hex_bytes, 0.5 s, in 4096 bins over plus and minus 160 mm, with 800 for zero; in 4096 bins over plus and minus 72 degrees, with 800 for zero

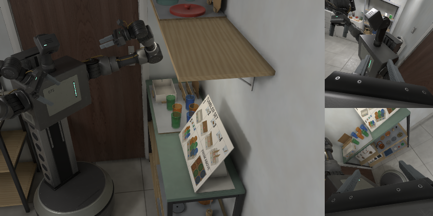R -499 761 1214, 65 73 22, -6 34 -94, 110. L -314 653 1525, -94 31 -16, -19 -7 98, 50. Base. Camera 1964, 0 57 82, 100 0 0

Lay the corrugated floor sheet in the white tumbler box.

800800800800800800000634C2F4CE4E398898D8C8800800800
